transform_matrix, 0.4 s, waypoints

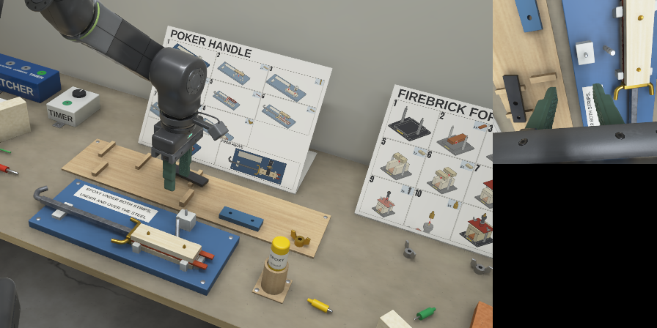R 338 -419 115, -1 0 -100, -78 63 1, 44. Base. Camera -494 -298 772, 77 -24 -59, -23 -97 10
matrix: -0.630 -0.776 -0.007 0.338 -0.776 0.630 0.001 -0.419 0.004 0.007 -1.000 0.115; gripper: 0.044
base: 0.000 0.000 0.000

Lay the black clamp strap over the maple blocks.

matrix: -0.685 -0.728 -0.003 0.447 -0.728 0.685 0.008 -0.451 -0.004 0.007 -1.000 0.099
